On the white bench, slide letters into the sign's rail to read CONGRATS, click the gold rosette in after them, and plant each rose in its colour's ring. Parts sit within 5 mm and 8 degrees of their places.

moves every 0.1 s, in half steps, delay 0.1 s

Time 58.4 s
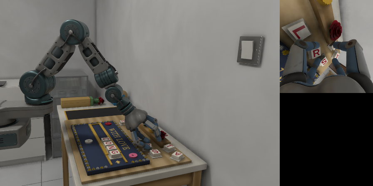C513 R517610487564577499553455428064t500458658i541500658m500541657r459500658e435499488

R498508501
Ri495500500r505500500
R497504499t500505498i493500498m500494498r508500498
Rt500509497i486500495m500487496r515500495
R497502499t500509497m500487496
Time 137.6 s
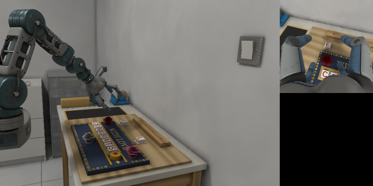C513 R460580548555571544504550413133t500423658i575500659m500575658r425500658e396492473

R472414477r487500499
R483430487
R492450495m500502500
R497468499r499500500
hold
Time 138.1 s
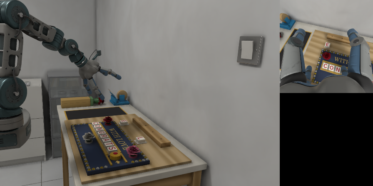C513 R455561544555571544504550413161t500407658i593500657m500594657r407500657e388487458

R502496499
hold
R500500500
hold
hold
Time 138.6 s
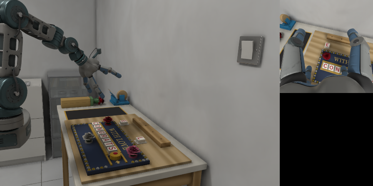C513 R455560544555572544504550413161t500407658i593500657m500594658r406500657e387486458

hold
hold
hold
hold
hold
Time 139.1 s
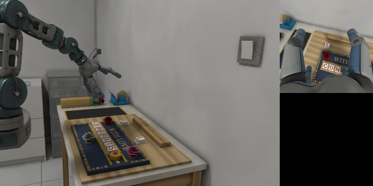C513 R455560544555572544504550413161t500407658i593500657m500594658r406500657e387486458

done
